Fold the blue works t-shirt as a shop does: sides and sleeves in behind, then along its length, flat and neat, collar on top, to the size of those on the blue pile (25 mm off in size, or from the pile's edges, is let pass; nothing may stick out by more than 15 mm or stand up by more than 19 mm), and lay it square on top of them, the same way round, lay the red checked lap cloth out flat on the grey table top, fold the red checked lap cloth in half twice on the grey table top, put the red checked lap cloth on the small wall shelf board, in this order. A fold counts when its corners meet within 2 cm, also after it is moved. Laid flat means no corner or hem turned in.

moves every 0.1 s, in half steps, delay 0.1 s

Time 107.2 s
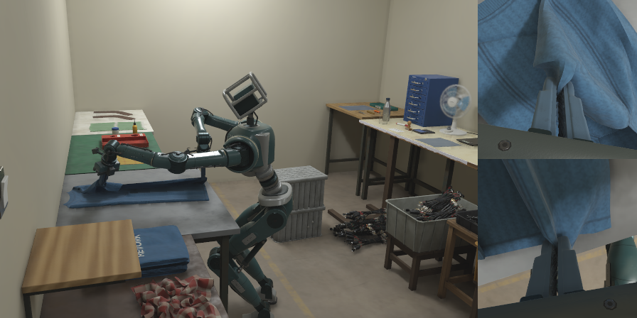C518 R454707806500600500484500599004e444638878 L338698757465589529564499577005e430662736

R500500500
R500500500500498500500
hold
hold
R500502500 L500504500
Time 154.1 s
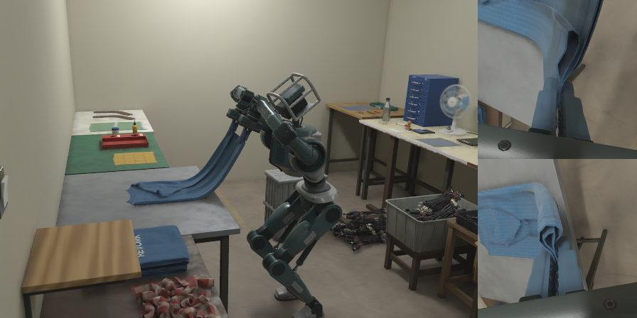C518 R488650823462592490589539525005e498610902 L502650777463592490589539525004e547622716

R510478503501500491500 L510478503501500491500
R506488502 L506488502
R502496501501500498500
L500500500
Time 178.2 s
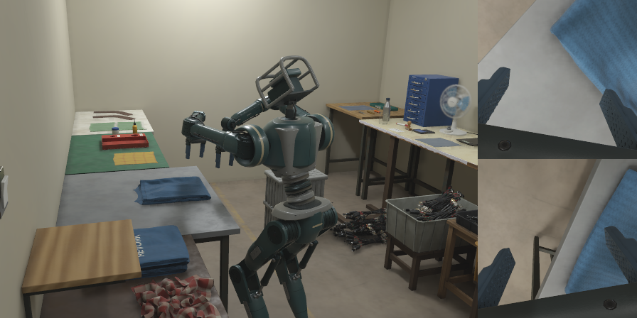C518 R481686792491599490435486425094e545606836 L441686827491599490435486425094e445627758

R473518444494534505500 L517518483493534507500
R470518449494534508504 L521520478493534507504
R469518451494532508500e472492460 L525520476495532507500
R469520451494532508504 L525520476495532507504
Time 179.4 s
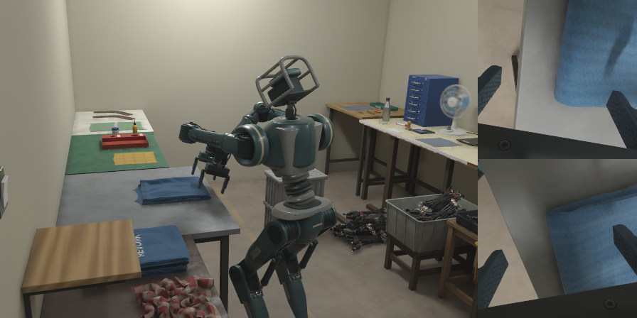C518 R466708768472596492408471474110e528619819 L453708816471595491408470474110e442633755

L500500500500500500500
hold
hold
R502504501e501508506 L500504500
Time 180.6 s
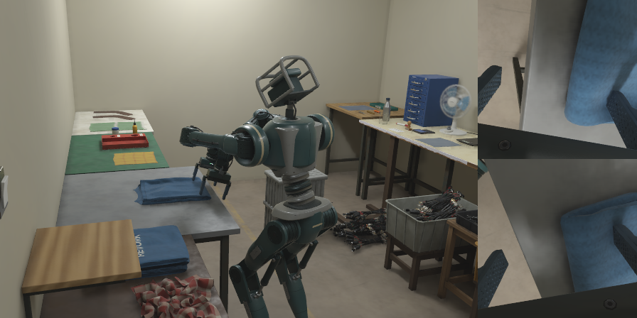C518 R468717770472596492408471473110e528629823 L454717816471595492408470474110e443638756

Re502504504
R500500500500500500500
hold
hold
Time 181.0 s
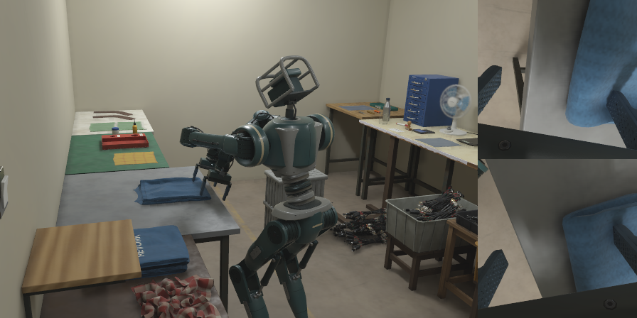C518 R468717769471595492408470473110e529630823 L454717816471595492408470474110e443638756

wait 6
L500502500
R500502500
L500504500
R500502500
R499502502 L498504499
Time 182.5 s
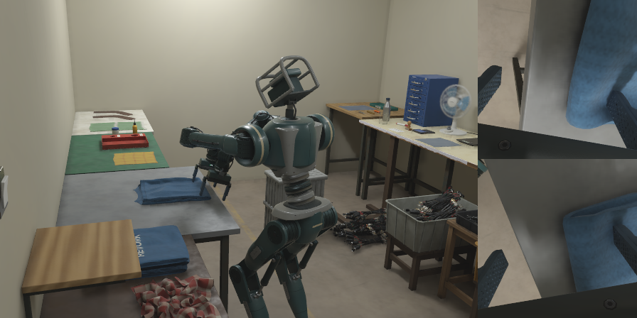C518 R468717769471595492408470473110e528631823 L453718816471595492408470474110e443638756

L500502500
R500502500 L500504500
hold
R498502499 L500502500
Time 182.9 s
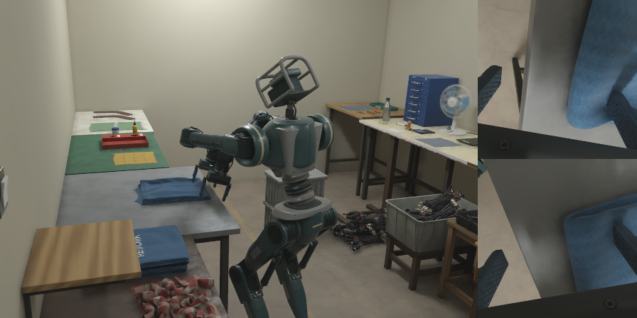C518 R468718769471595492408470473110e528631823 L453718816471595492408470474110e443639756

L500502500
R500502500 L500504500
R500502500
hold
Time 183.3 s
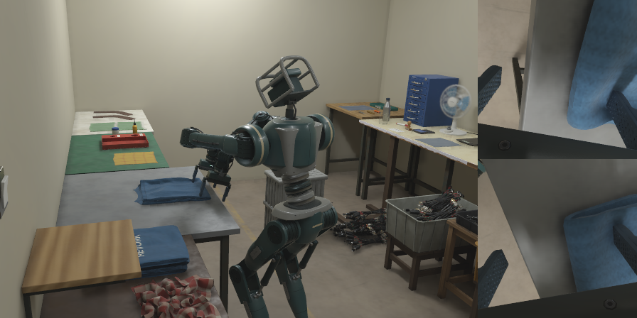C518 R468718769471595492408470473110e528631823 L453719816471595492408470474110e443639756

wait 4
R500502500
Re500514503 L500502500
R502502501e506520512
R503502502e506520512 L504502501
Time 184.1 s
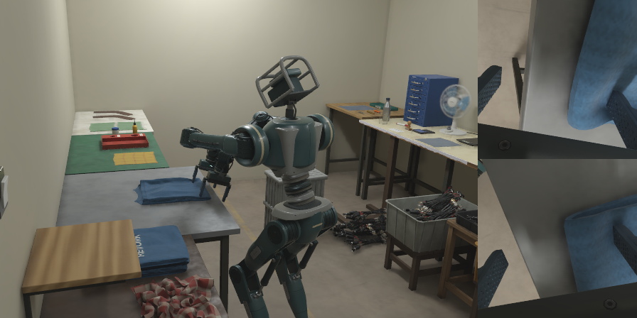C518 R468719769471595492408470473110e528632823 L453719816471595492408470474110e443639756

R509502504e506504509 L510502503
R515502503e506496509 L514502505
R521500505e508498513 L518500506
R523500506e510496514 L521500505
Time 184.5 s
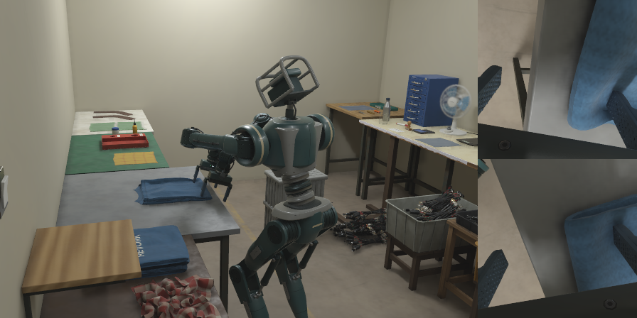C518 R470719770471595492408470473110e530634825 L455719816471595492408470474110e444639757

R526502509e510494514 L524502507
R529502508e511490515 L527502507
R529500511 L529500508
R530500509 L530500509
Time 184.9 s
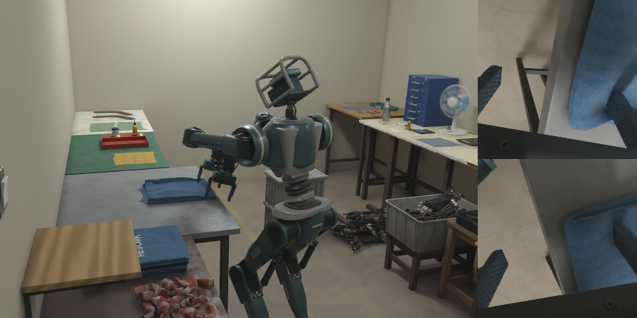C518 R475719771471595492409470473110e532633829 L460719818471595492408470474110e446640760

R530500509 L527500510
R529502508 L527502507
R526502509 L525502506
R524500507 L523500506
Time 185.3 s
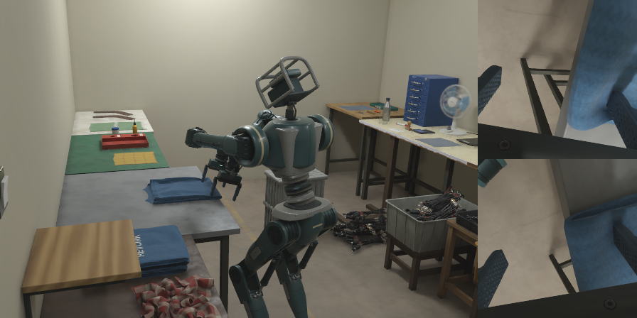C518 R482719773471595492409470473110e535631832 L466719820471595492408470474110e448641763

R520500507 L520500507
R517502504 L517502504
R512502504 L510502503
R508500503 L506500502
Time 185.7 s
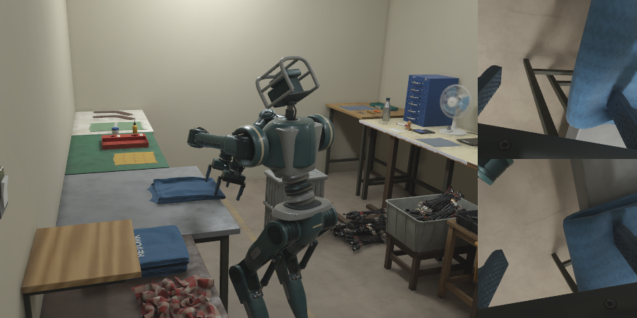C518 R486719775471595492409470473110e537631835 L470719821471595491408470474110e451641765

hold
L502502501
hold
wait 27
R500492500499500504500 L498490499499498504500
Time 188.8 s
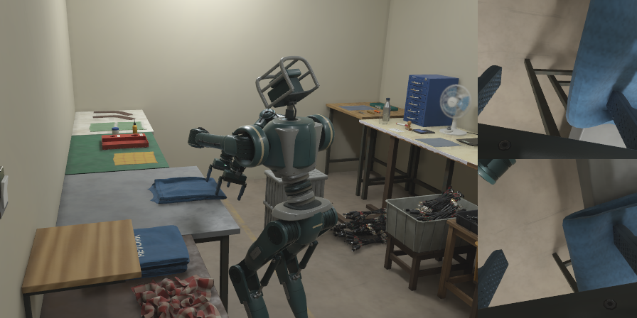C518 R487719775471595492408470473110e537631835 L471719821471595492408470474110e451641766

R499484502497498510500 L498480499497496510500
R494484501494498518500 L496480499497498518500
R490490497492498521500 L491488499495498524500
R486498495491500526500 L488496496493498527500e529488525
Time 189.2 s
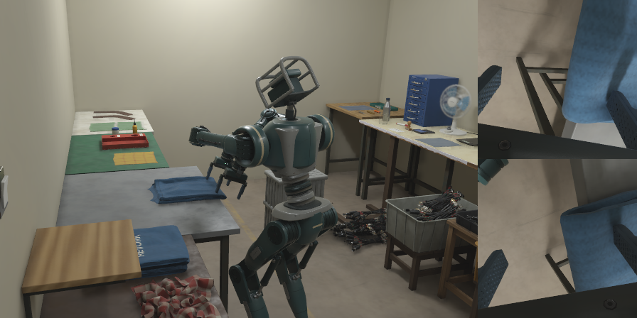C518 R486716775462592489412460473110e541632839 L471716821462592489412461473110e454639769

R485504497492500529496e532566528 L488502496491500526496
R486506495490500527500e539586528 L488504496491500526500
R486506495491500526494e543588523 L488508496492500529500
R485504497493500527500e547590516 L488506496492500529500
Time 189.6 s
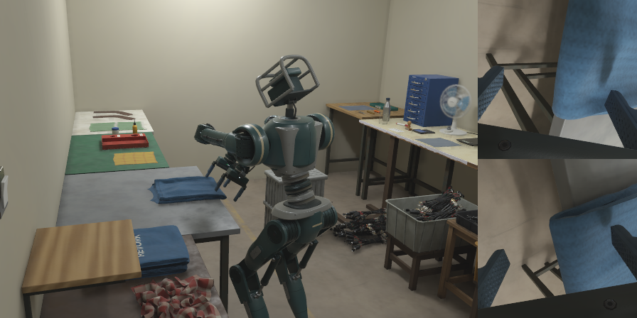C518 R484717774447583484421444476106e546643844 L468716820447583484420445475106e459638773

R485502497493500527496e549586510 L490504497493500527494
R488504496493500524500e547576504 L490504497494500523500
R489502492492500521500e556592493 L488504496494500518500
R489500492493500520496e584634471 L487504498494500518495
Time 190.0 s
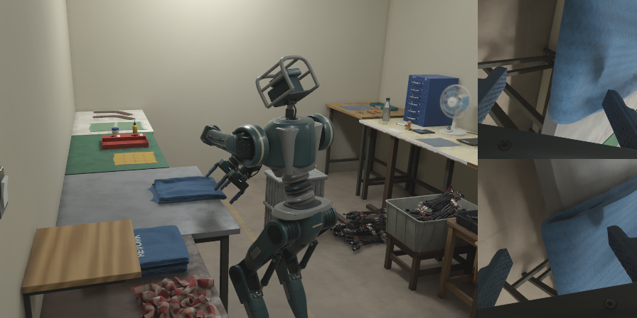C518 R481718773432570479433429479100e556660846 L466717819432570479433429479100e466641778

R487496491494500518500e597658439 L491504499497500515500
R491500499495500514500e602654408 L494504498496500512500
R495506507497502510500e595628391 L492502497497500510500
R497506505499502509500e577600381 L494502498497500510500
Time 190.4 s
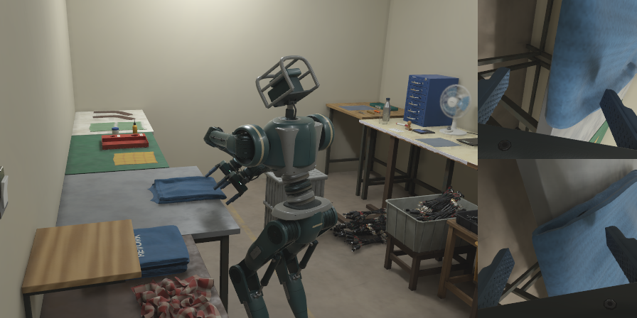C518 R478717771424560475442420482096e575691834 L463718819424561477442421482095e470643780

R497506505497502510492e564576379 L494502498497500510493
R490508503496502512500e542546410 L488502496496500512500
R482504497498502513494e516522450 L479498495495500514494
R476496493499500512500e495508477 L475496494
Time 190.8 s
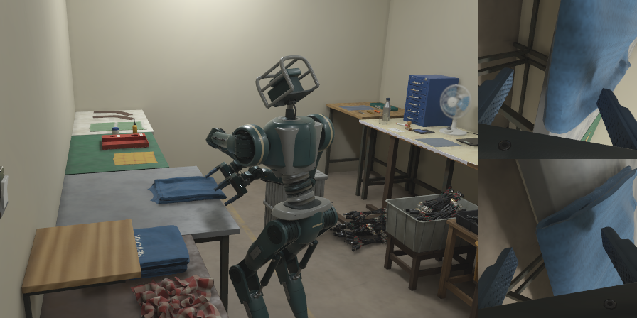C518 R477719773420554475448416485088e589707812 L462719818419554476449416484088e472645781

R479494492499500504500e485502490 L479496492
R486494495 L486496495
hold
L500500500499500502500
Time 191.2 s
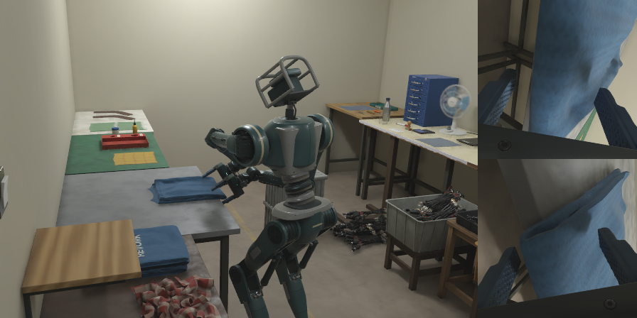C518 R473718771417550475452414485082e587708808 L457718817417551475452414485082e471645780

hold
R501500498500500500497 L500500500500500500497
R501498498 L500498500
R500494500500500500496 L502496501500500500495
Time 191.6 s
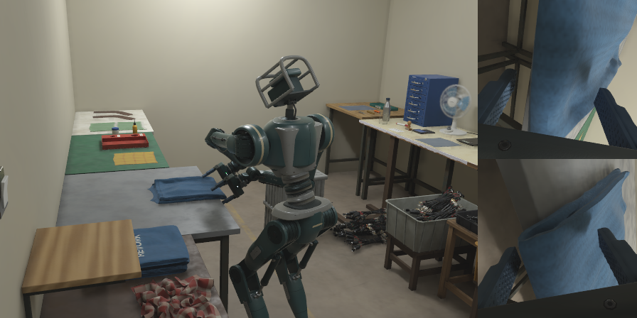C518 R473718771417550475452414485079e587708808 L457718817417550475452413485079e471645780

R502490501499500502500 L502492501
R503488502499500502495 L503490500499500502495
R506490502 L504488501
R508490503500502500495 L508488503500500500494
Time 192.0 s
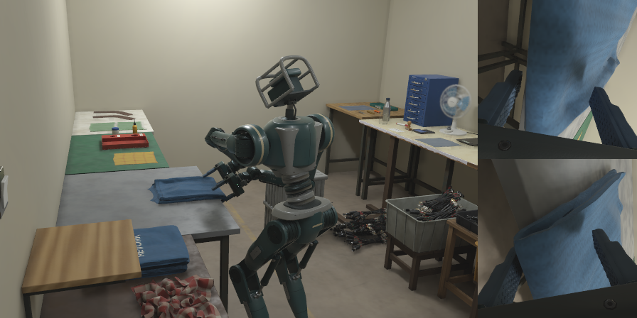C518 R473716771417549475453413486070e587708808 L457716817417550475453413486070e471644780

R509490501 L509488504
R509490501500500500493 L510490503500500500493
R508488503 L509490501
R508488503500500500494 L508488503500500500495
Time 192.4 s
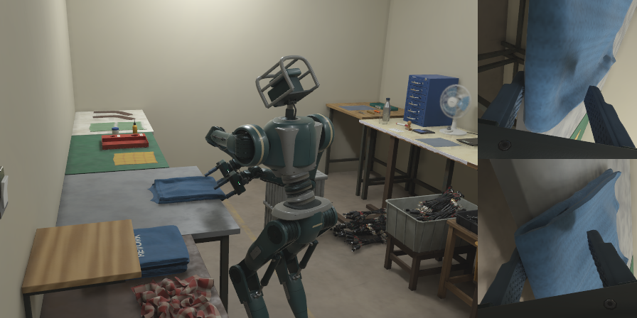C518 R475714772417549475453413486057e589708809 L459714818417550475453413486056e472643781

R502490501 L502490501
R496492499 L497494498
R492496497 L492496497
R494498498 L494498498
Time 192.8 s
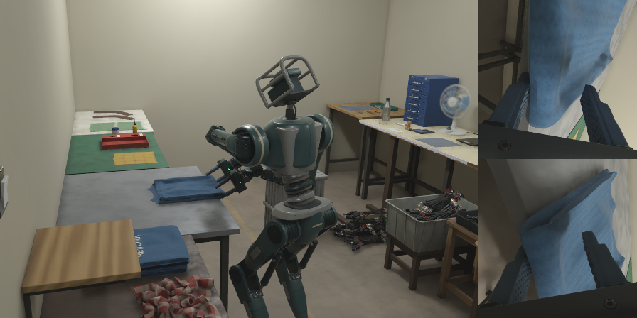C518 R475712772417549475453413486052e588708809 L460712818417550475452413486051e471641781

R497498498 L496498499
R498500499
hold
hold
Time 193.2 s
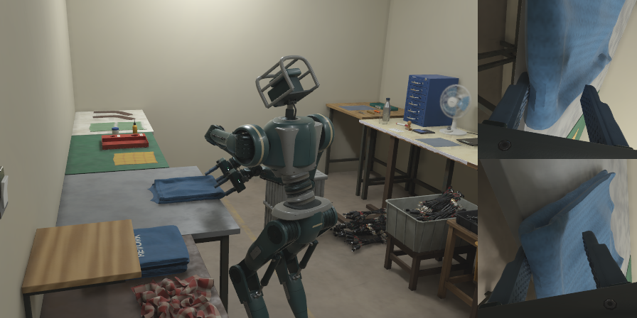C518 R475711772417549475453413486052e587708808 L459711817417550475452413486051e471641780

hold
R502504501500500500490 L503504500500500500490
R506508502500500500479 L504508501500500500479
R506510502 L506510502
R506508502500500500481 L506510502500500500480
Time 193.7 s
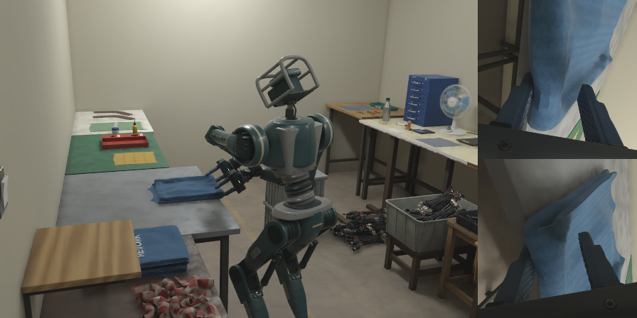C518 R475712772417550475452413486039e588708808 L459712817417550475452413486040e471642781

R504508501 L506510502
R504508501500500500490 L506510502500500500490
R506508502500500500490 L506508502500500500490
R506508502 L504508501
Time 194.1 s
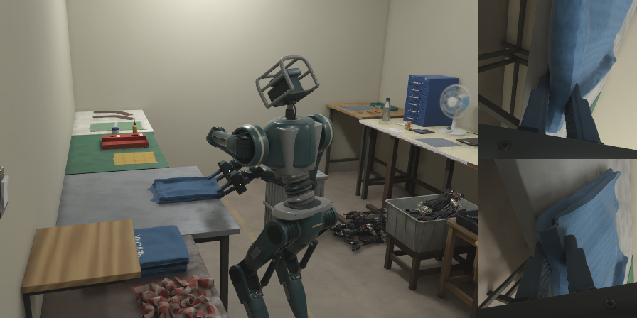C518 R476714772417550475452413486013e590709808 L461714818417550475452413486013e473643781

hold
L502502501
R500502500500500500494 L502500501500500500494
R502502501500500500494 L502500501500500500494
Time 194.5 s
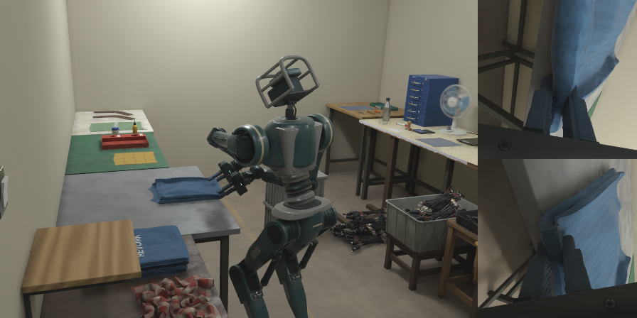C518 R477715772417549475453413486013e591709808 L461715818417549475453413486011e473644781

R502502501500500500495
R500500500500500500495
hold
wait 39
R500494500501498498500 L502494501501500498500
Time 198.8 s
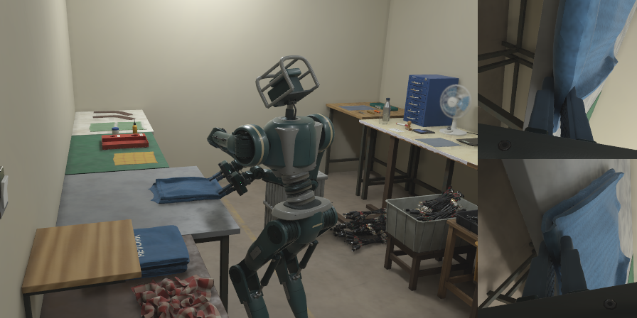C518 R477715772416549475453413486008e591709808 L461715818417549475453413486008e474644782

R500486500501498496500 L503486500501500496500
R500474500502498494500 L503474500502500494500
R497464500503498492500e468492514 L502464501503500492500
R496460499504498488500e457490516 L502462501504500488500
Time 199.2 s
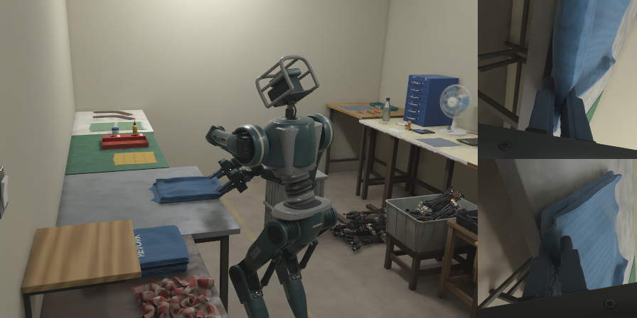C518 R477711772419552475450415484008e589708809 L462711818418552475450415485008e472642781

R497460498503500485500e450488508 L500462500503500485500
R498462499504500483500 L498462499504500483500
R497464498506500482500 L497464500504500483500
R497464498506500482500 L497466500504500483500
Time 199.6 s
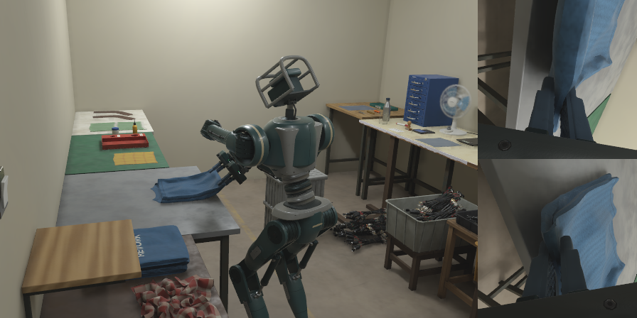C518 R477703772425562476441422482008e579706812 L462703818425562478441422482008e466634778

R497464498504500483500 L497464498504500483500e473464479
R497464498504500483500 L498462499506500482500e478456479
R497462498506500482500e437464516 L498464499506500482500e482450480
R497462498506500482500e436452528 L497464498504500483500e482458477
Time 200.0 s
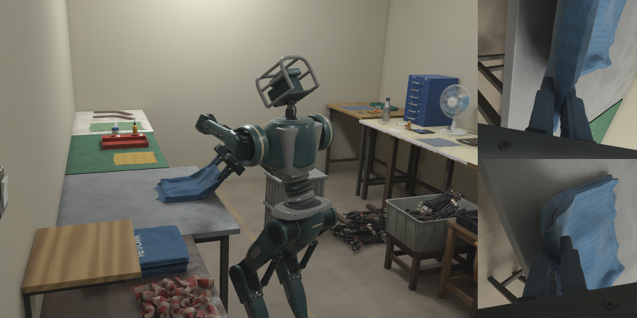C518 R476695772434572479431431479008e566701812 L462695818434572480431431479008e460626773

R496464499504500483500e439448530 L496464499504500483500
R494464498504500483500e443446528 L496464499504500483500
R495464497504500483500e445442525 L492464497503500485500
R493464495504500483500e449440520 L492464497503500485500
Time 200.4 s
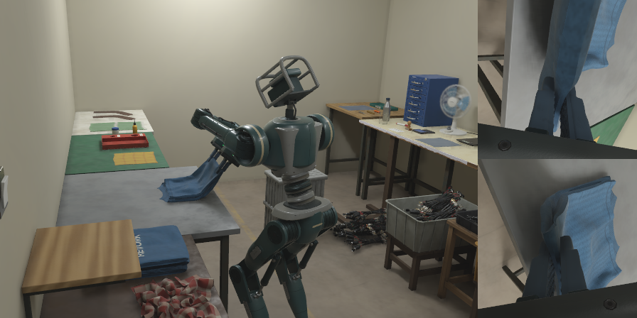C518 R475687772443581482423441477008e553690818 L461687818443581483423441477008e455619768

R492464497504498483500e453438518 L494464498504500483500
R494462498505498486500e457436516 L494464498504500483500
R495462497505500486500e460434515 L492462497505498486500
R495462497504500483500e460432511 L494462498505498486500
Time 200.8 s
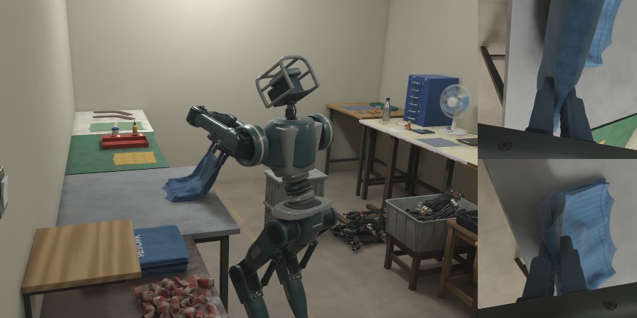C518 R473678771453587485417451474008e542677822 L459679817453587486416451475008e451615762

R494464498504500483500e465432507 L494462498504500483500
R494462498503500485500e471434506 L494462498503500485500
R495462497504498488500e475434504 L494464498504500488500
R497462498504498488500e479434505 L494462498504500488500
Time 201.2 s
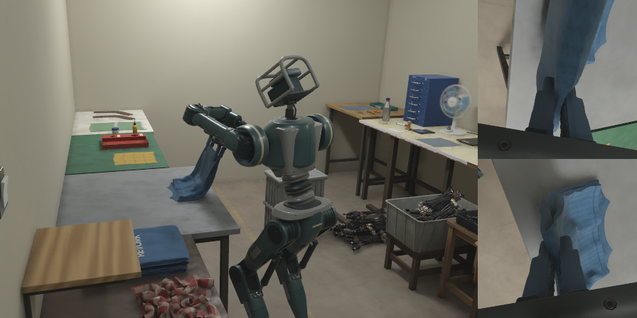C518 R472670771464592488412462473008e534662824 L458670817463592489412461473008e447612756

R497462498504498488500e484434506 L494460498504498488500
R496462499503500490500e484434501 L494462498503498490500
R496462499503500490500e487436498 L494462498503498490500
R497462498503498490500e487434494 L494462498503498490500
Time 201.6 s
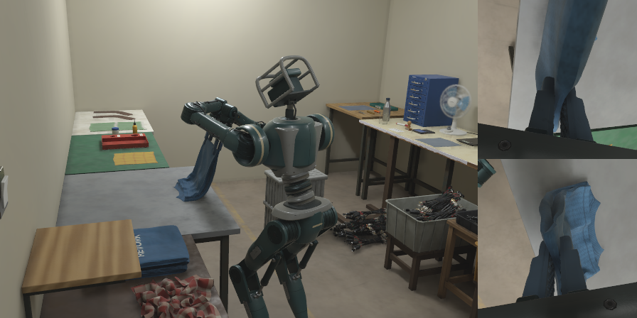C518 R471662770471595491409470472008e530647825 L457662816471595491409470472008e446609752

R497462498504498491500e490434493 L494462498503500490500
R497462498504498491500e494438491 L496462499504500488500e496496492
R497462500503498490500e495438489 L496460499504498488500e496490488
R499462502504498488500e498438486 L497460498504498491500e499484487
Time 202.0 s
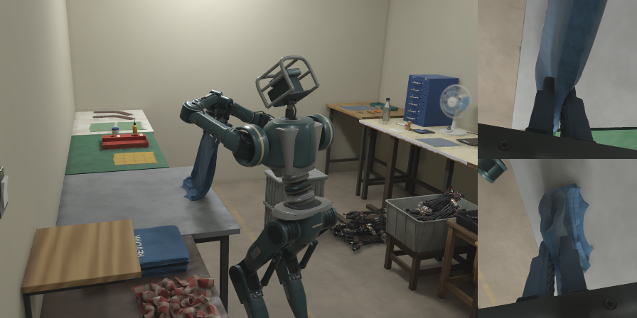C518 R470653770479598493407478470008e528633823 L455653816479598493407478470008e445607749

R502460501504498488500e500440486 L497460498504496491500
R503460500504496488500e499442480 L497460498504496488500
R502462501504496491500e504444483 L496460499504496488500
R502462501504496491500e505444479 L496460499503496490500
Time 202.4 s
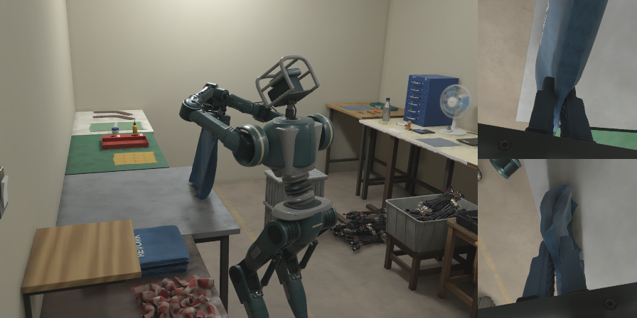C518 R471645770488599495406487467008e528620820 L454645816487599496406487467008e444605747

R504460501504496488500e506444475 L498460499504496491500
R506460502503494490500e506452477 L498462499504494491500
R508462503503492492500e508454481 L497462498504492491500
R513464506505490493500e513456485 L498462499503490492500
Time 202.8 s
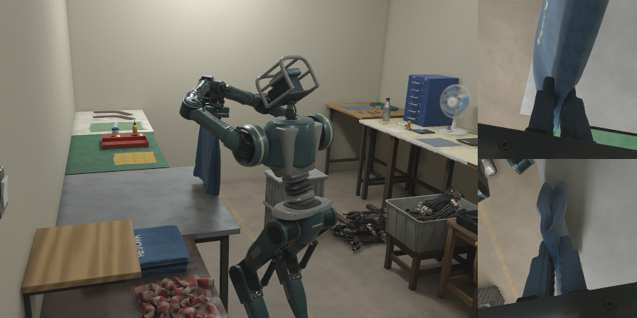C518 R471636770495600497407495463008e529608815 L454636815495600499407495464008e445602746

R517464507503488495500e516460492 L498464499501488496500
R519464508502486497500e518462496 L497464498501486496500e513478499
R519464508501486496500e519462494 L497464498502486497500e515472493
R515472506501490496500e515470493 L497472498502488497500e511478495
